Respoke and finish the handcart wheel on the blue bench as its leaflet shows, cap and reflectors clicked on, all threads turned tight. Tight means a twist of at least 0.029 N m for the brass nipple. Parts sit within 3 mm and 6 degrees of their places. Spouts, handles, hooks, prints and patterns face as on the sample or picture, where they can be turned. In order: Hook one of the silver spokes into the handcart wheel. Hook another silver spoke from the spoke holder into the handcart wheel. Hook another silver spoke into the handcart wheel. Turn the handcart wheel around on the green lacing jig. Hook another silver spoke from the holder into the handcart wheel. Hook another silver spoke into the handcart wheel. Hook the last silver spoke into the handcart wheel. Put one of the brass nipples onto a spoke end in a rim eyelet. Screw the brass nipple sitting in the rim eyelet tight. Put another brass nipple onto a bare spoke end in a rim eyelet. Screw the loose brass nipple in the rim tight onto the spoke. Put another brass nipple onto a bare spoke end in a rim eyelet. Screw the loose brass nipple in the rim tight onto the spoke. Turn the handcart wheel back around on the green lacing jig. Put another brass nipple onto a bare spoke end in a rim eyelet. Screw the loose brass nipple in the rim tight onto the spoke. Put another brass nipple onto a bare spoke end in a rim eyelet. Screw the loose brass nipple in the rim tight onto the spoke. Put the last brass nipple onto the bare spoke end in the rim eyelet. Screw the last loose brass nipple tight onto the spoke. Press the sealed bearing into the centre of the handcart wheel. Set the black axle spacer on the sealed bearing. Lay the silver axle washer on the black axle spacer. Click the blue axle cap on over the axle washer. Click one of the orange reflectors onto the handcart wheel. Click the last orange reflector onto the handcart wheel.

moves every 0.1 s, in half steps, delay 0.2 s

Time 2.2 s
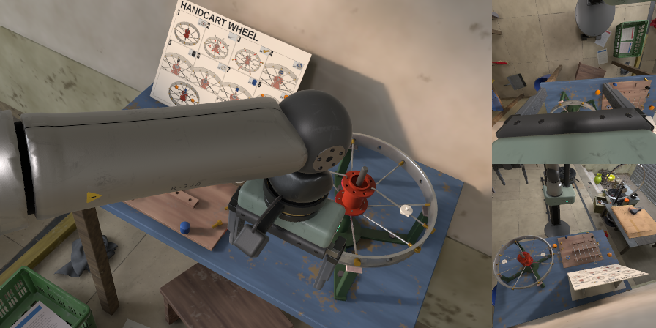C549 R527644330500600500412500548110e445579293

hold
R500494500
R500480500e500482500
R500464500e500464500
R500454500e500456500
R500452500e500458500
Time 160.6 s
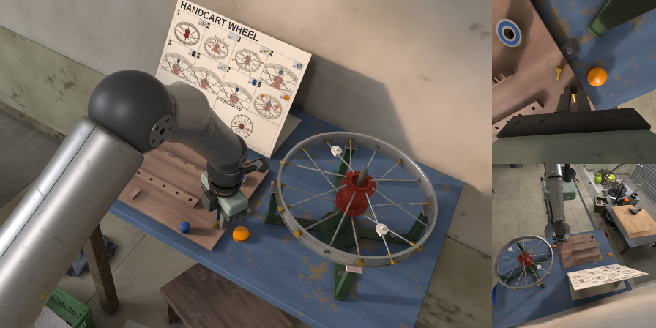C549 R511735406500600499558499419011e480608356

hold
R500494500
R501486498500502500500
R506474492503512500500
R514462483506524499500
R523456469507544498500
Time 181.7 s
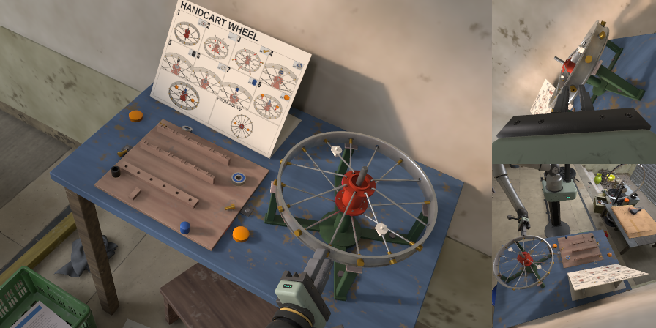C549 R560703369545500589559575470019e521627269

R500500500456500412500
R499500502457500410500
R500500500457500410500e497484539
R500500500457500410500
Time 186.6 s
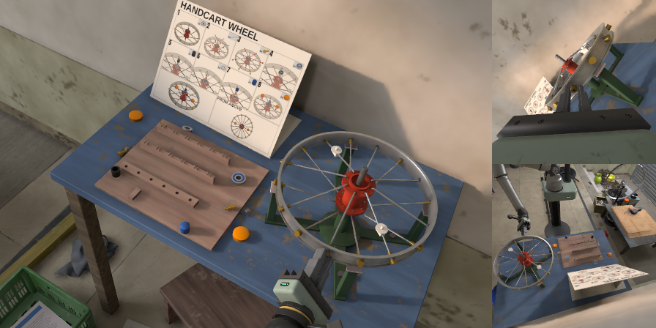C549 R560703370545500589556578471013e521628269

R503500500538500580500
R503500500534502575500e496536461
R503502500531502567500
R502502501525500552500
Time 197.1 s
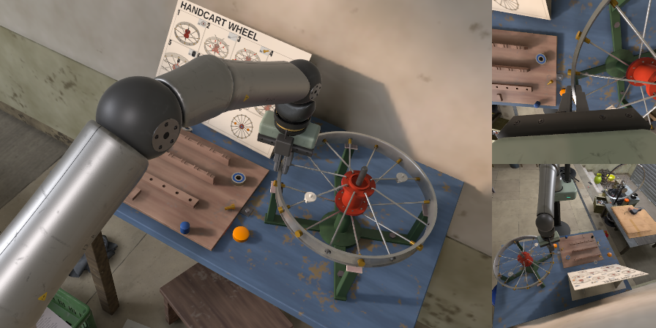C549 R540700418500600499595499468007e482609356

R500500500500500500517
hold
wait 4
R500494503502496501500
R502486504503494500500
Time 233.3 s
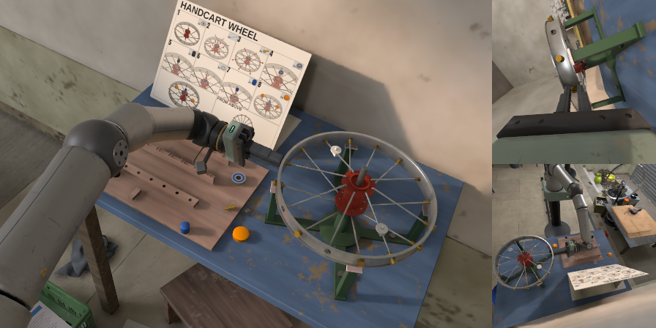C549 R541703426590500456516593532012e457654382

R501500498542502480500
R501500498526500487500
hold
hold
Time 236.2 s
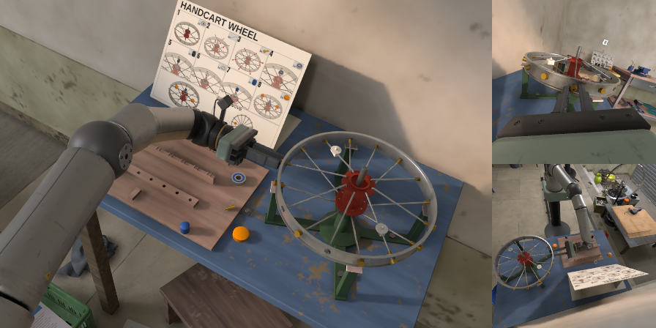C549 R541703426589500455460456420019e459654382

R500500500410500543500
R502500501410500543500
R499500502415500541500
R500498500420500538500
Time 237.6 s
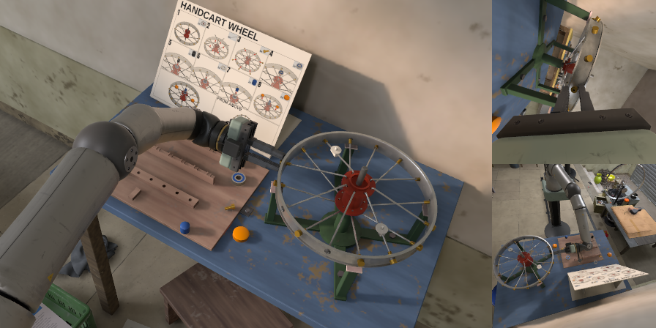C549 R541703426590500455519410539019e462654381

hold
hold
R500502500512500495500
R500502500533500485500
R500502500557500474500
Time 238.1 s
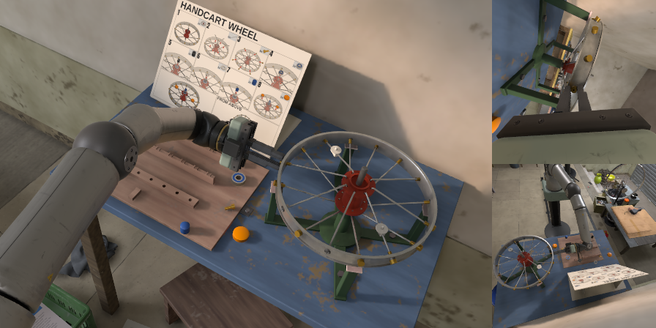C549 R541703426590500455519410539012e462654381

R500502500580500462500
R500500500594500455500
R500500500598500453500e503498497
R500500500599500455500
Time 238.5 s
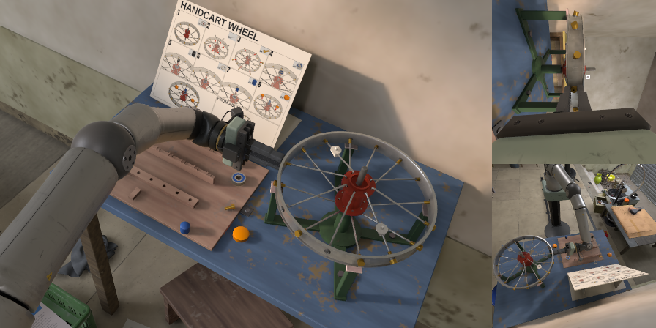C549 R541703426590500455499400500012e461654381

R500500500599500455500
R500500500598500453500
R501500498599500452500
R501500498599500452500
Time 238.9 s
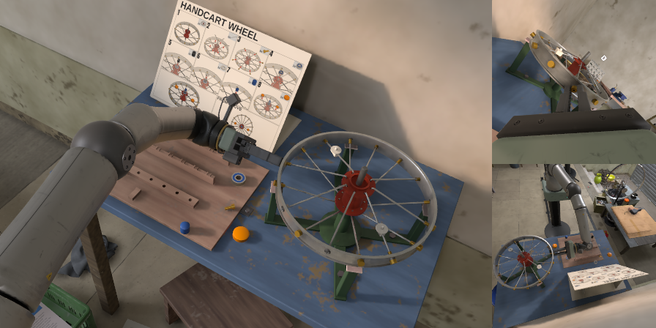C549 R541703426590500455467433433012e461654381

R501500498598500453500
R501500498591500458500e503500503
R501500498579500464500
R501500498561502470500
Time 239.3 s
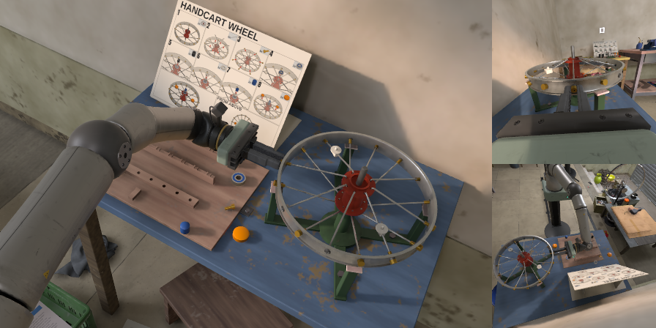C549 R541703426590500456456510411012e459654382

R501500498543502479500
R501500498526500487500
hold
R501500498503500500500
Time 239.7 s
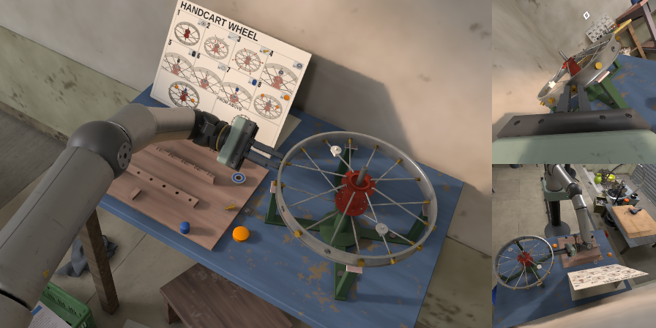C549 R541703426590500455464559428012e459654382

hold
hold
R501500498520502491500
R501500498542502480500
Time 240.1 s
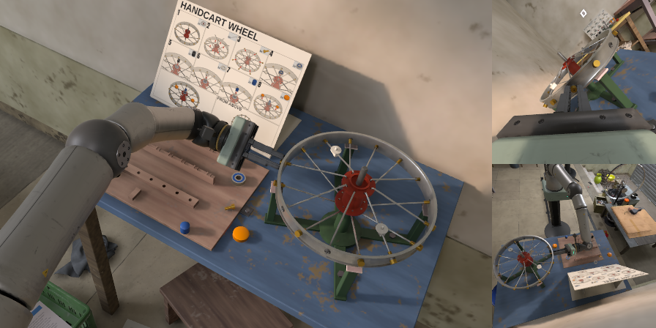C549 R541703426590500456466563431012e459654382

R501500498556500473500
R501500498563500471500
R501500498567500469500
R500500500568500468500
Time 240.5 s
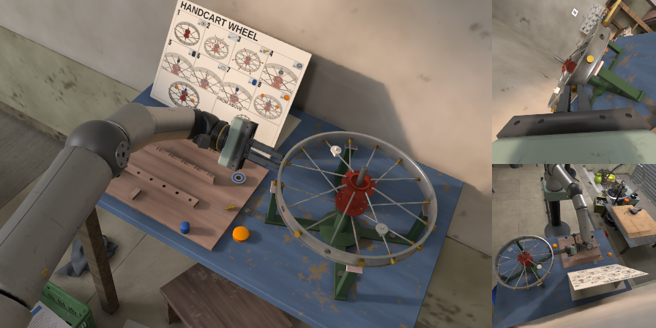C549 R541703426590500456476584451012e458654382

R500500500568500468500
R500500497567502469500e501500498
R500500497565502471500
R500502497563500471500
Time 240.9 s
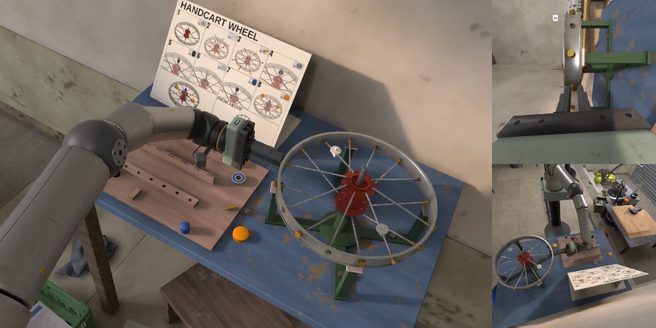C549 R542703426590500456499600499012e457655382

R500504497550500477500
R498504496534502484500
R500506497518502494500
hold
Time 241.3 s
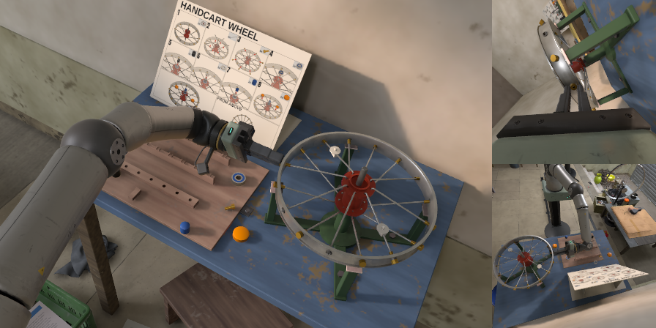C549 R542702426590499456521588542012e456655382

hold
R500508497512500495500
R500508497524500489500
R500508497530500488500
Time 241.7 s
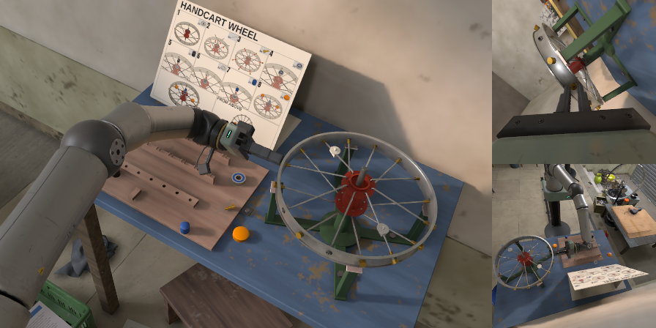C549 R542702426590499456525584549012e456655382

R500510497529500490500
R500510497517502496500
hold
R501510498500500503500
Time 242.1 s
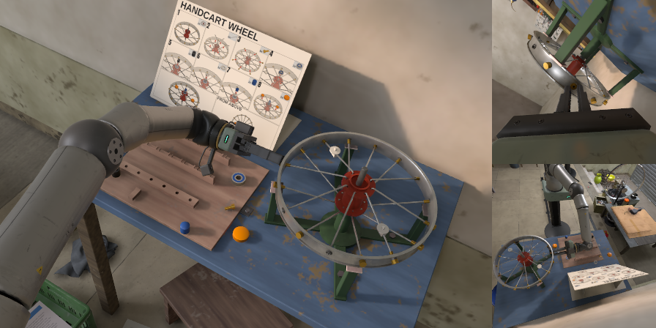C549 R541702426590499456533569565012e456655383

hold
hold
R500500500500500500500
hold
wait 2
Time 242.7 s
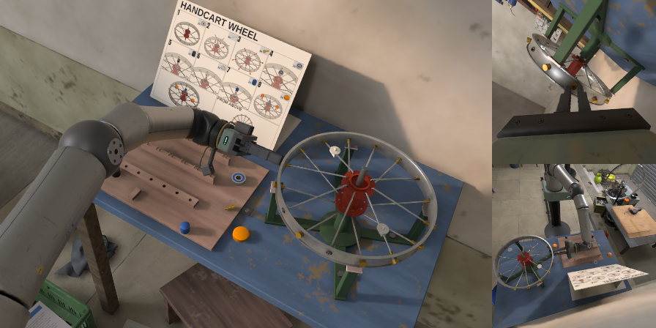C549 R541702426590498455534567566012e455655383

R502500501500500500507
hold
R500502500499500502500
R498506499487500510500
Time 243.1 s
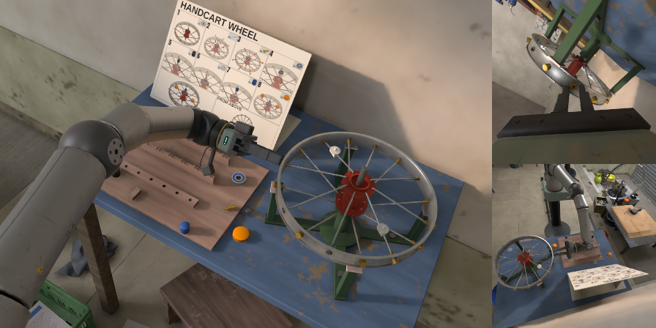C549 R542702426590498455534567566018e456655383

R496508499473500517500
R497506500454500524500
R499502502435500532500
R500500500427500536500
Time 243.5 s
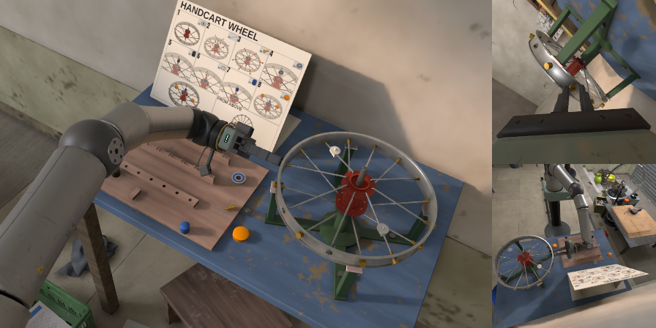C549 R541703426590500456528578556018e456655383

R500500500425500534500
R500500500425500534500
R500502500424500536500
R500500500424500536500
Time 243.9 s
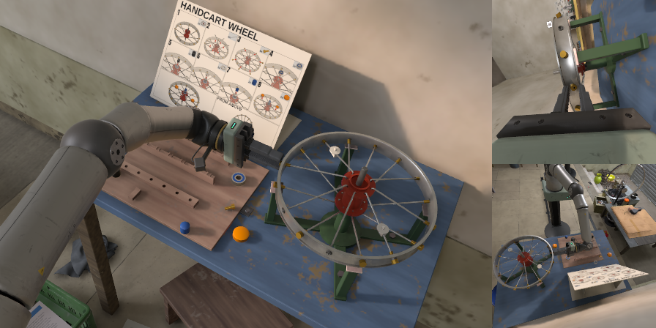C549 R541703426590500456502600504018e456655382

R500500500428500534500
R501500498440500529500
R504500498455500520500
R504500498476500511500
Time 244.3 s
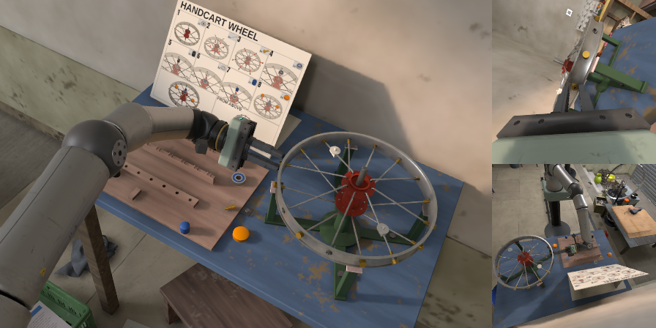C549 R541703426590500456476585452018e457655382

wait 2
R500500500500500500500
hold
R500500500500500500491
hold
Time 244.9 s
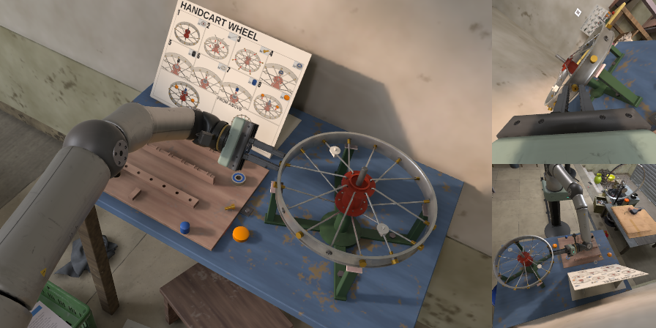C549 R542703426590500456470574440018e457655382

hold
hold
R500496500501500498500
R500496500518500491500e507496498
R500496500538502482500
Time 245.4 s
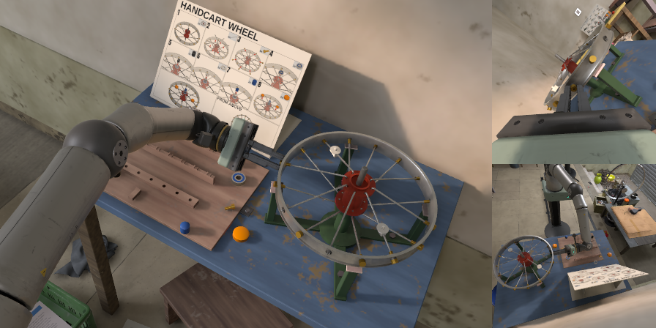C549 R542703426590500456470574440012e457655382

R500498500558502473500
R500498500573500464500
R500500500581500461500
R500500500581500461500
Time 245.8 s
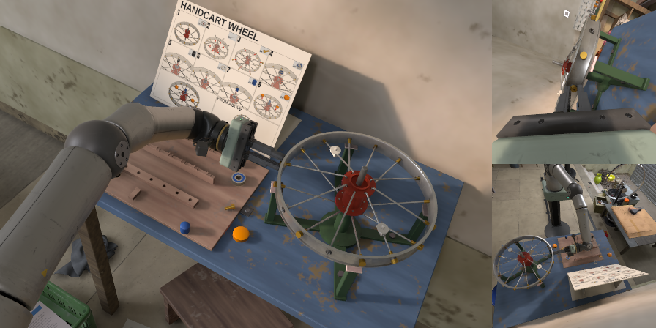C549 R541703426589500455484593468013e458655382

R500500497576500464500
R500502497569500466500
R498502499554500475500
R500504497537500484500
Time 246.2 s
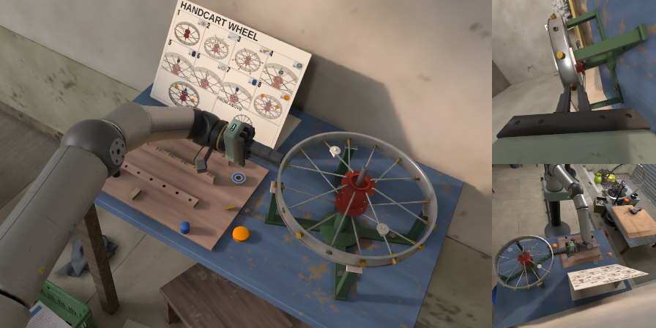C549 R542703426590500456513596526012e456655382

R500506497520500491500
hold
R500508497502502501500
hold
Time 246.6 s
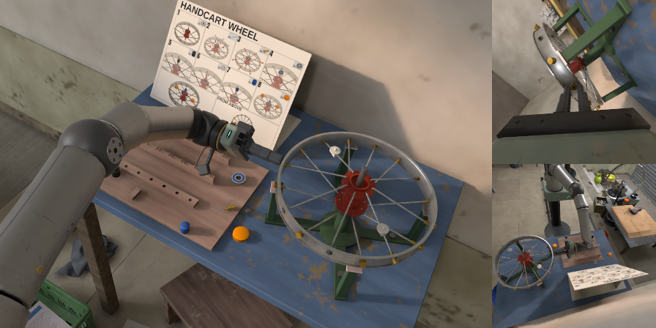C549 R542702426590499456525584548012e455655383

hold
R500508497513500497500
R500508497526500490500
R500508497530500488500
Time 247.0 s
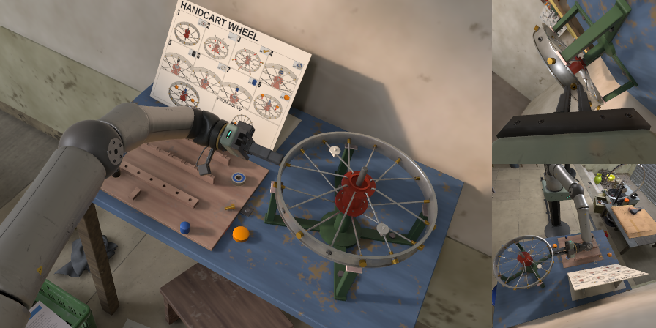C549 R542702426590499456526583550012e455655383

R500510497527500489500
R500510497517500496500e507502498
hold
R501510498500500503500
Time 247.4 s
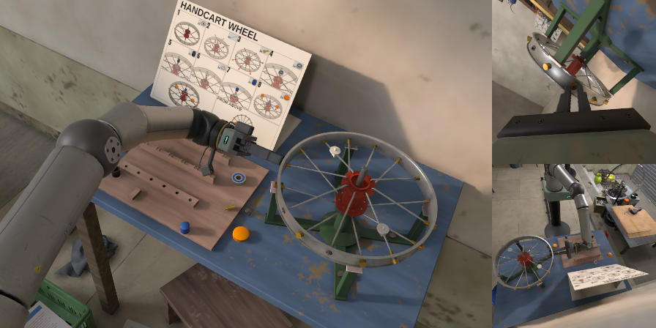C549 R541702426590499456533568566012e455655383

hold
R500500500500500500500
hold
hold
hold
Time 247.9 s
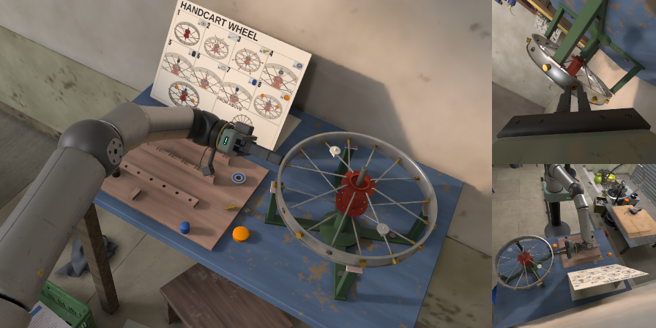C549 R541702426590498456534567566011e455655383

R500500500499500502507
hold
R500500500500500500500
hold
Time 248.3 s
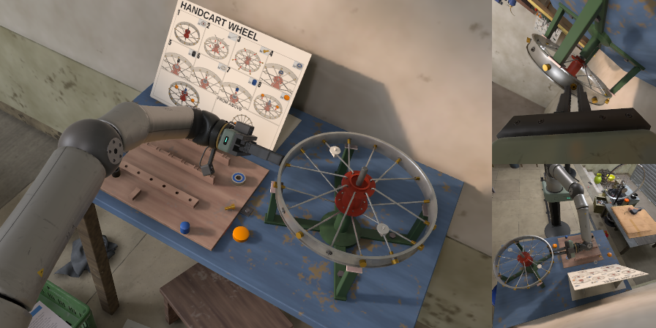C549 R541702426590499456534567566019e455655383

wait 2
R496506502500500503500
R488510505499498504500
R480508509492492509500
R476506511487484515503
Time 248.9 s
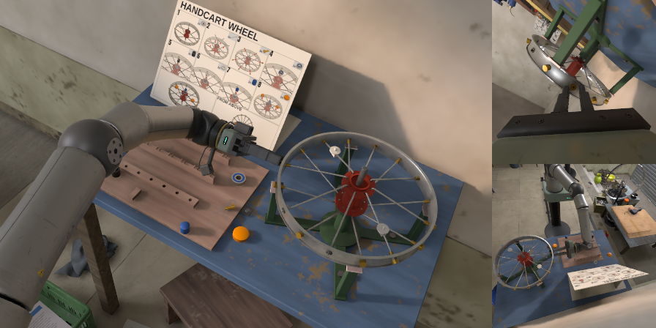C549 R541703426590500456533567566018e455655383

R474504510479474522500
R474508510470464530500
R476510507461456535500
R479514504452450536500
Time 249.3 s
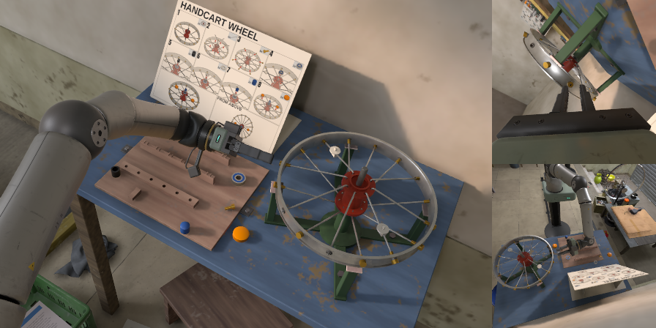C549 R536704428595508470512579561021e450645383

R480516499445446535500
R480516496439444533500e508414462
R481516492433442528500e516424461
R479518488430440523500
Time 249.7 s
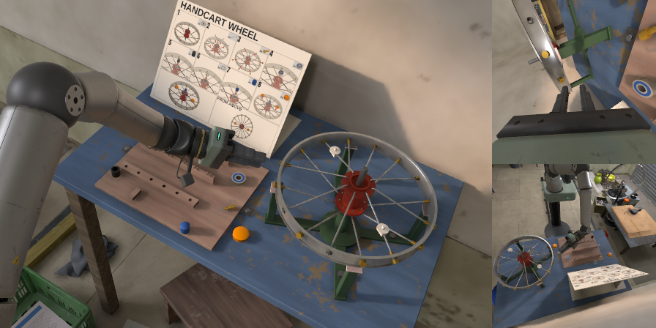C549 R531707429596529501471593523021e446624377

R479520485429440520500
R479522485428438519500
R481522485431438518500
R483520483435442519500
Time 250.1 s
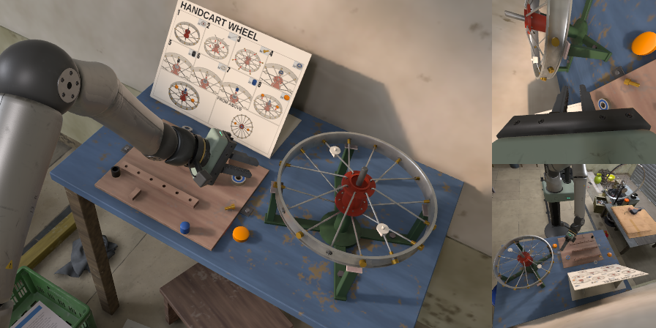C549 R526711427582553521460581457021e449609369

R484520485445448520500
R486518486452452520500e559480466
R489518485457456521500e583486459
R490518487461458522500e594496455
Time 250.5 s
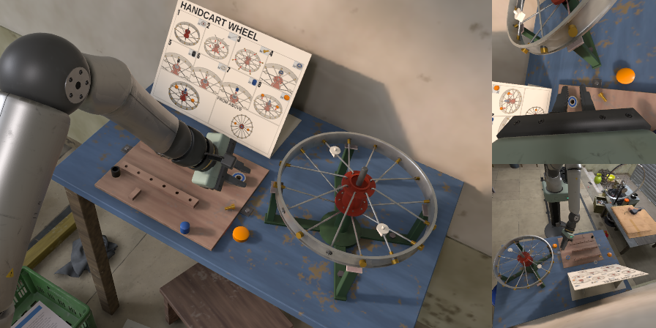C549 R522716423563574523478545414021e455602362

R487520487463456526500
R487522484462456531500
R488524483466458532500
R489526485473464530500
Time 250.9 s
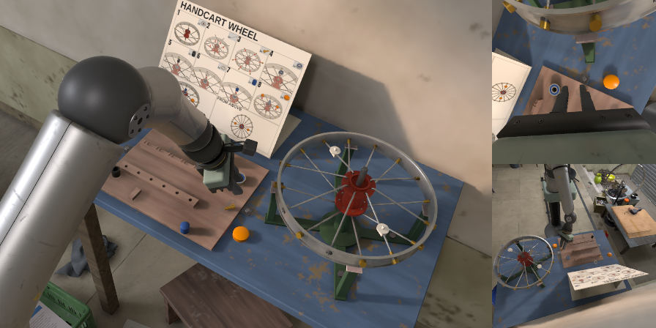C549 R519720420540590516504516401021e474601353

R492524491481474523500
R497520495489484514500
R498512496494492508500
R498504499497496503500
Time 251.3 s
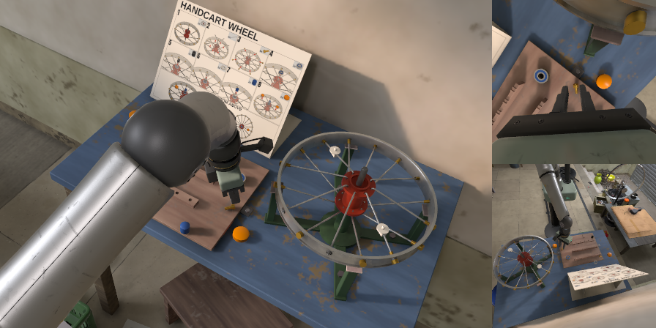C549 R517725418519598506525501403021e491609346

hold
hold
R504514498500502500500e505502509
R507526498500504500500
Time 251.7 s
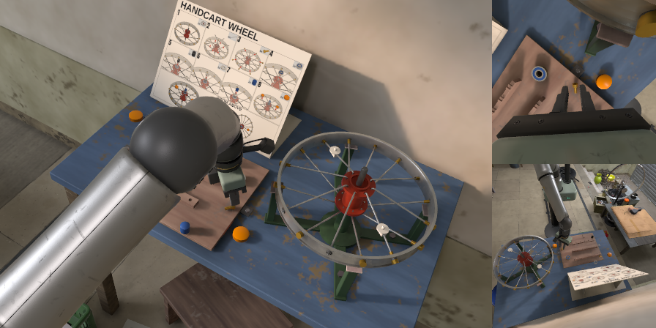C549 R517726417517598505528500404021e494611346

R508534499
R507536501500502500500
R506526499
R504516501
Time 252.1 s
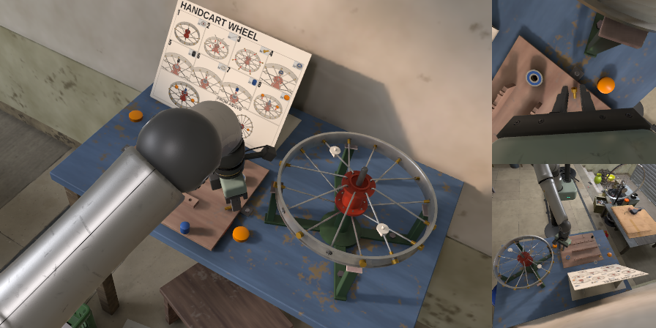C549 R518732417517599504526500403021e495613348

hold
hold
R500500500500500500478
hold
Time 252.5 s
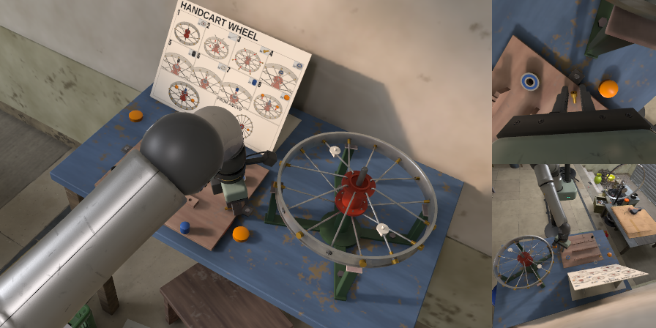C549 R519735417517599504525500403021e496616349

hold
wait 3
R498494499
R498486499501502498500
R500474490503510500500
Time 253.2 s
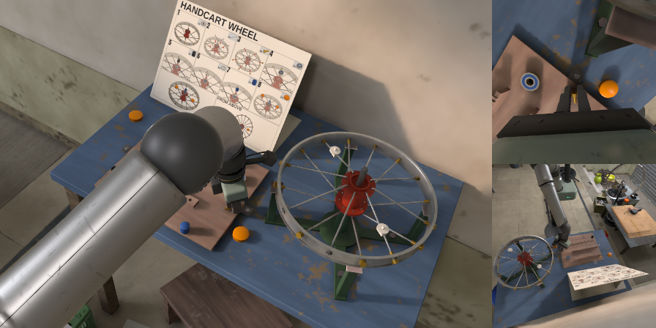C549 R519735417517599504525500403011e496616349

R503462477506520502500
R513452459509534505500
R519450446512550505500
R527454432515564507500
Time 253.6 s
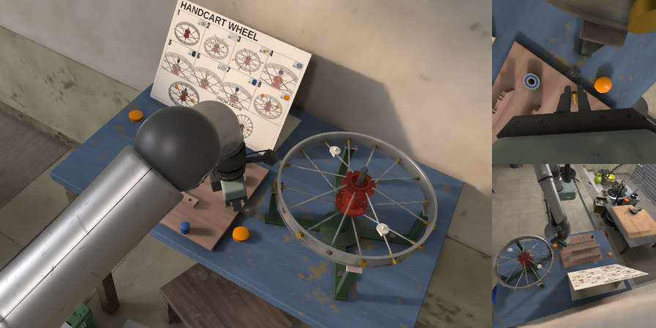C549 R519729415517598505518502402011e494611346

R535460423518574510500
R540468419520578511500
R542472418520578511500
R543474419518580512500
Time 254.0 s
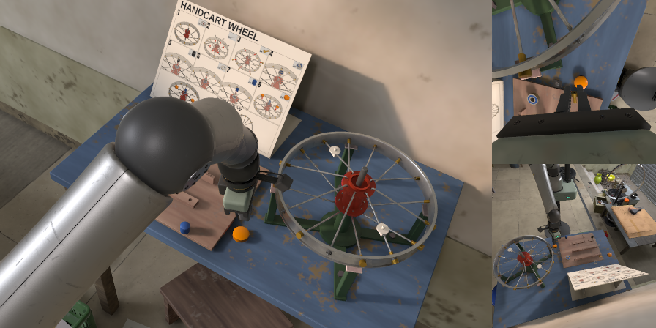C549 R525719400515598510471514405011e493598334

R545476420520580514500
R546480422519580515500
R548480423517578517500
R551482428519580518500
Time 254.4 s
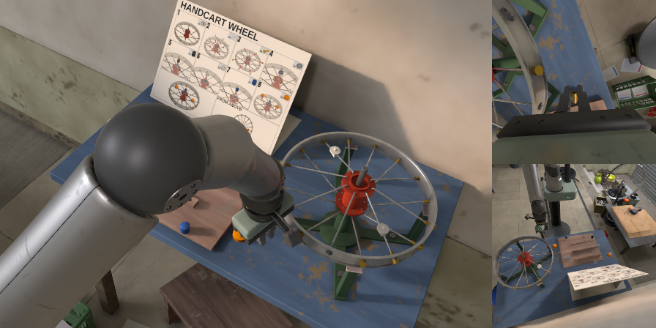C549 R534713382514598516420521443011e491589321

R553486435518580520500
R556490450516572518500
R558492470514564517500
R551494488511548512500
